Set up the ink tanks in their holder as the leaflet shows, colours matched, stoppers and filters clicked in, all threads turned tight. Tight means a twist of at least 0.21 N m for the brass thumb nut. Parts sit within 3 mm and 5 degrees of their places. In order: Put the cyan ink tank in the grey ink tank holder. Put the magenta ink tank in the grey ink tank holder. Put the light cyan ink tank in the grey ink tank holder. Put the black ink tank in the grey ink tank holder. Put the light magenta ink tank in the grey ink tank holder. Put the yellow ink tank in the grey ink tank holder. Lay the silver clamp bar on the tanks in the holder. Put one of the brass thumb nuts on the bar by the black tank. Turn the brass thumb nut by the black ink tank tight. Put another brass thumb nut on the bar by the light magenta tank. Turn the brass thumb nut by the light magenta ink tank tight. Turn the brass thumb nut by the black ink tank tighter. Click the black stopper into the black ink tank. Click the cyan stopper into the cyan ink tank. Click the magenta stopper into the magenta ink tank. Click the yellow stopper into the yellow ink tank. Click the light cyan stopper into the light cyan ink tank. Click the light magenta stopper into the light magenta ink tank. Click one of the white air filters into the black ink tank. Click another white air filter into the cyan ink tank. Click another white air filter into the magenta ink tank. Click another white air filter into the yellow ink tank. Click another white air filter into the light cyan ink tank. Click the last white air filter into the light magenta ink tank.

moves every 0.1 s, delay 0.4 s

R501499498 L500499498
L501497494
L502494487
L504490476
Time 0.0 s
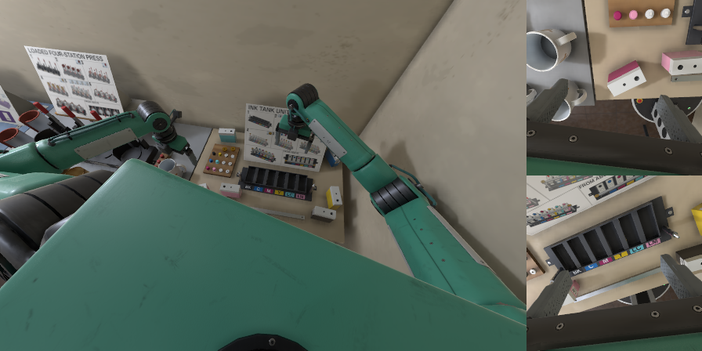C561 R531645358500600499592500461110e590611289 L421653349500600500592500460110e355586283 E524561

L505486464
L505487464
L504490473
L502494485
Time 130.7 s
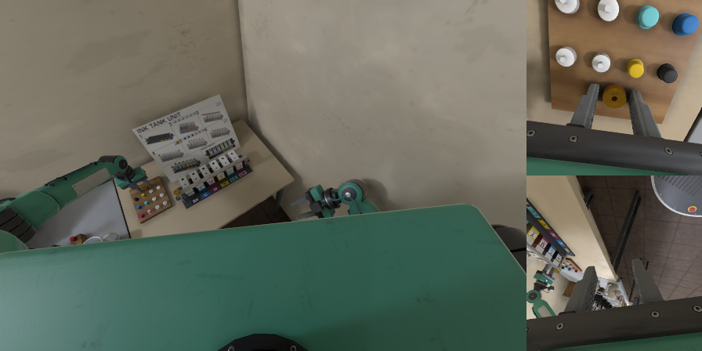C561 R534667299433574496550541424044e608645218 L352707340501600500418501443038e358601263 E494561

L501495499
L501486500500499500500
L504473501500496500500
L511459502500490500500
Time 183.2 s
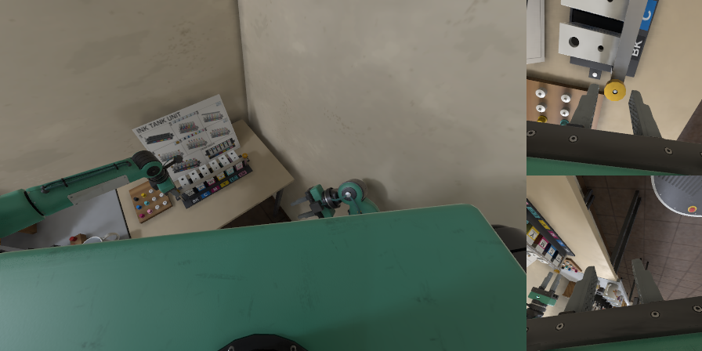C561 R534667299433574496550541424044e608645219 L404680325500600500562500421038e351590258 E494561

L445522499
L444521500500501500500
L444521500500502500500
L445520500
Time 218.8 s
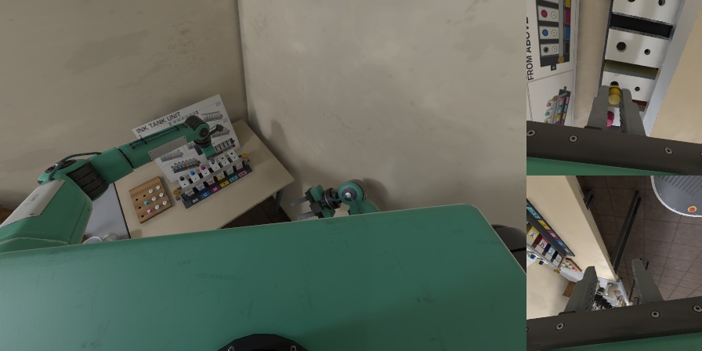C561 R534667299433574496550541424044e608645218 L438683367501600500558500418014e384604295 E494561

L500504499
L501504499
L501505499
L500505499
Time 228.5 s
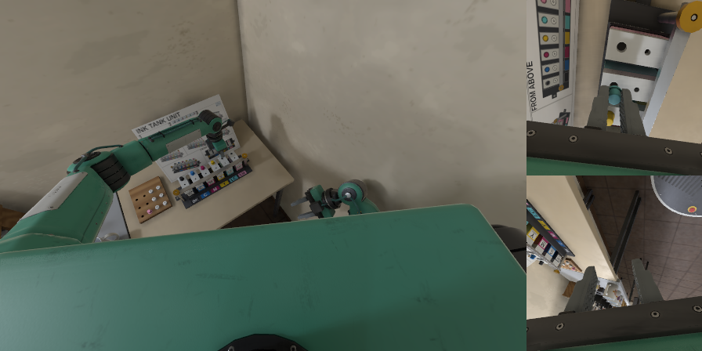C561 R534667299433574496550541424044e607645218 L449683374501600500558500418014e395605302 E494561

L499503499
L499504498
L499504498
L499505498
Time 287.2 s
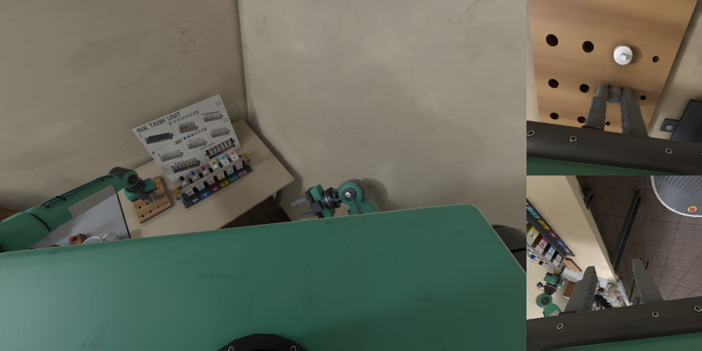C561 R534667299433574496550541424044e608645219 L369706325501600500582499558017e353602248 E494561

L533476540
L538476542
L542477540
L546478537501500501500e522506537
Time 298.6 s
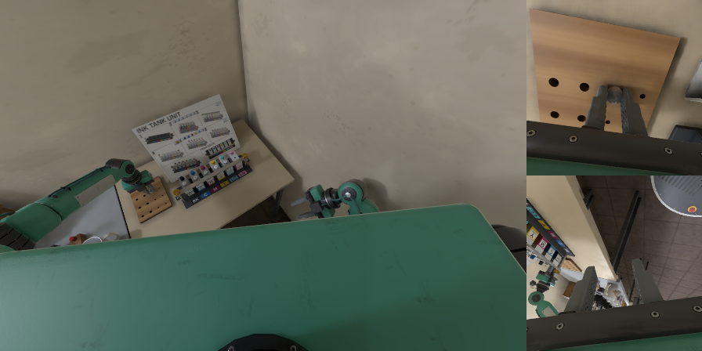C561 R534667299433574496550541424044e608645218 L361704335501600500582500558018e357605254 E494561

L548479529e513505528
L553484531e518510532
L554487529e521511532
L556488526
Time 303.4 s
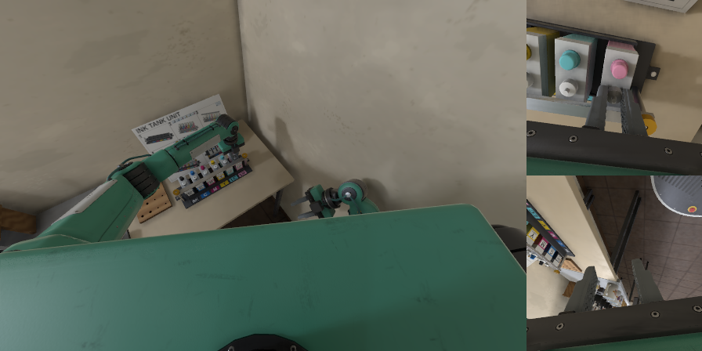C561 R534667299433574496550541424044e607645218 L465689375500600500582500558017e410616302 E494561

L500497499
hold
hold
L500499499
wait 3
L500498499500500500510
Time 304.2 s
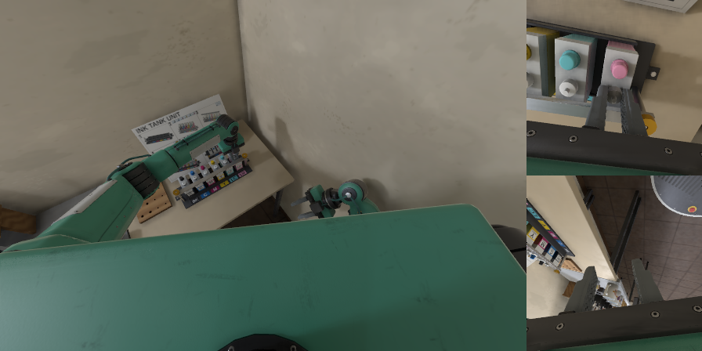C561 R534667299433574496550541424044e607645218 L465689375500600500582500558017e410616302 E494561

hold
L499498498
hold
L499499499
hold
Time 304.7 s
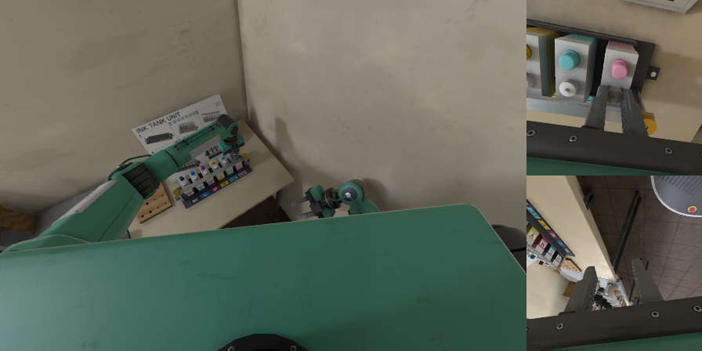C561 R534667299433574496550541424044e607645218 L465689375500600500582500558027e411616302 E494561

hold
hold
L500497499
L500490499
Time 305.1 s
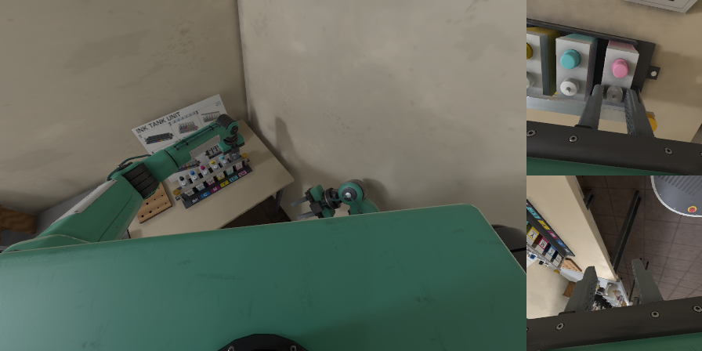C561 R534667299433574496550541424044e607645218 L464688375500600500582500558027e410616302 E494561

L499479499
L499466499
L499457498
L499454498
L499458499e491484507
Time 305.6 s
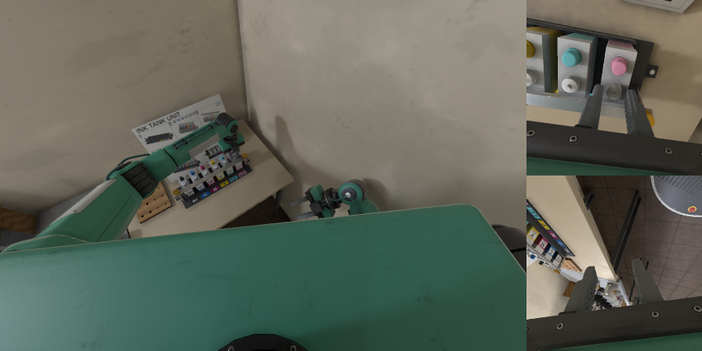C561 R534667299433574496550541424044e607645218 L464684375500600500582500558027e409615303 E494561

L500470499e495486507
L500482499500500500500
hold
hold
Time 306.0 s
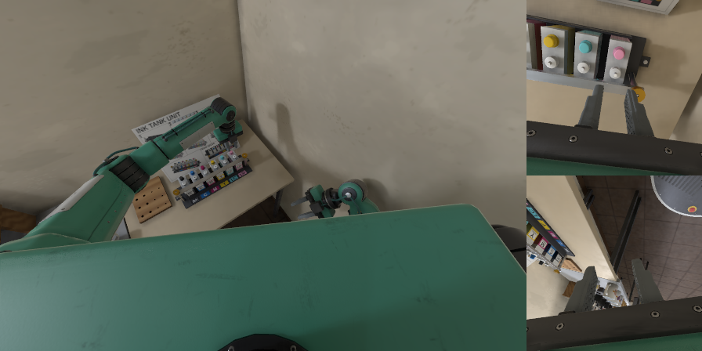C561 R534667299433574496550541424044e607645218 L464665375500600500582500558027e404609305 E494561

L500499498
hold
hold
hold
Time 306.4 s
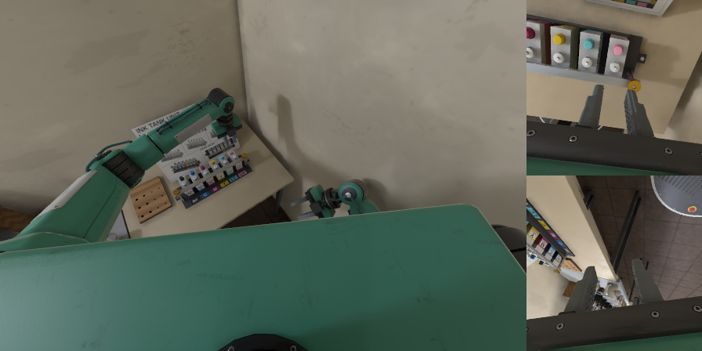C561 R534667299433574496550541424044e607645218 L464661375500600500582500558027e403607306 E494561

hold
hold
hold
hold
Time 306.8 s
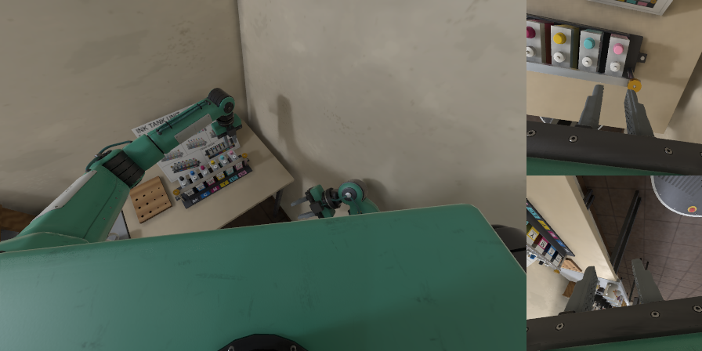C561 R534667299433574496550541424044e607645218 L464661375500600500582500558027e403607306 E494561

hold
hold
hold
hold
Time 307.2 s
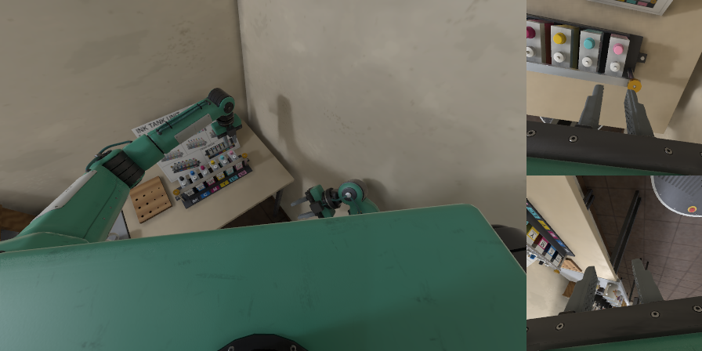C561 R534667299433574496550541424044e607645218 L464661375500600500582500558027e403607306 E494561

done
